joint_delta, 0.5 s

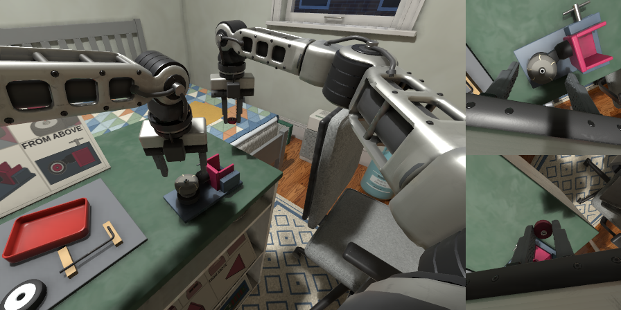R joints 98 40 -92 55 -87 96 -137, 569 -345 942, 0 0 -100, -46 -89 0, 27. L joints 109 -12 -107 67 -73 71 50, 455 -146 925, 18 -9 -98, -45 -89 0, 72. Torso joints 331. Base. Camera 113 -48 1218, 67 -44 -60, -55 -84 0

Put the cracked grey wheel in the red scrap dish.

R500501501500500498502474 L486500487508487481509500 B500500500
